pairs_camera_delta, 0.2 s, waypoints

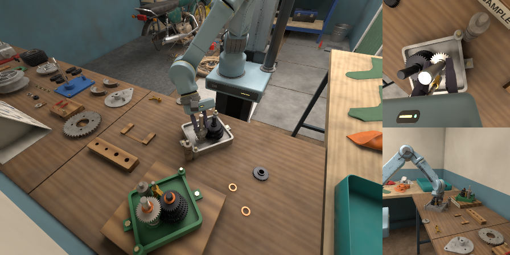R 22 -1 625, 25 94 22, -92 30 -24, 28. Base. Camera 538, -3 -69 -72

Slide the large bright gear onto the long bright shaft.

position x=-1 y=-14 z=-15 rotation rx=-0.1 ry=+0.3 rz=+0.3 | base forward=+0 left=+0 turn_left=+0.0
